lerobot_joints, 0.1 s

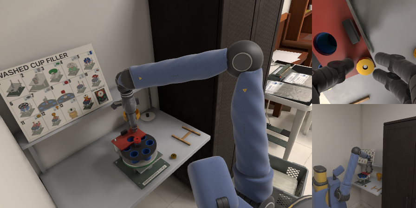R joints 167 8 -146 102 -38 67 -163, 655 -59 173, 0 0 -100, 94 -35 0, 31, tips 0 -28 176, 15 26 178, -15 26 178. Torso joints 228. Base. Camera -143 290 838, 71 -45 -54, -58 -81 -10
{"j1.pos": 167.1, "j2.pos": 7.6, "j3.pos": -146.5, "j4.pos": 101.7, "j5.pos": -37.8, "j6.pos": 67.3, "j7.pos": -163.1, "grip.pos": 21, "thumb_x.pos": 0.0, "thumb_y.pos": -27.8, "thumb_z.pos": 176.2, "index_x.pos": 15.2, "index_y.pos": 26.3, "index_z.pos": 177.5, "middle_x.pos": -15.2, "middle_y.pos": 26.1, "middle_z.pos": 178.0, "t1.pos": 227.7, "forward.pos": 0.0, "left.pos": 0.0, "turn_left.pos": 0.0}

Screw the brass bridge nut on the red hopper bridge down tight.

{"j1.pos": 167.0, "j2.pos": 7.8, "j3.pos": -146.3, "j4.pos": 101.7, "j5.pos": -38.1, "j6.pos": 67.3, "j7.pos": -162.2, "grip.pos": 17, "thumb_x.pos": 0.0, "thumb_y.pos": -23.8, "thumb_z.pos": 176.2, "index_x.pos": 15.2, "index_y.pos": 22.3, "index_z.pos": 177.5, "middle_x.pos": -15.2, "middle_y.pos": 21.1, "middle_z.pos": 178.0, "t1.pos": 227.7, "forward.pos": 0.0, "left.pos": 0.0, "turn_left.pos": 0.0}
